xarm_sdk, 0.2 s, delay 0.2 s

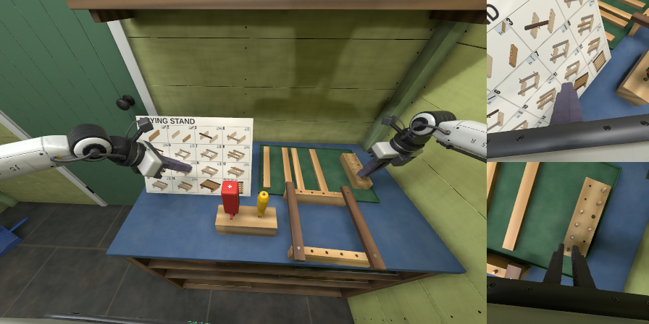R 604 -424 883, 20 4 -98, 18 -98 -1, 16. L 510 232 952, 48 -41 -77, -65 -76 0, 0. Base. Head 5 45. Camera 151 7 1358, 70 6 -71, 9 -100 0
right.set_servo_cartesian([604.4, -424.3, 883.3, -179.6, -12.0, 10.6])
right.set_gripper_position(106)
left.set_servo_cartesian([509.6, 232.0, 952.0, -179.8, -39.4, -41.0])
left.set_gripper_position(0)
base.move(0.0, 0.0, 0.0)
head.move(5.1, 44.9)

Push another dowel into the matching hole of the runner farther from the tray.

right.set_servo_cartesian([606.0, -426.4, 877.0, -180.0, -12.1, 11.4])
left.set_servo_cartesian([509.5, 231.8, 951.9, -179.8, -39.4, -41.0])
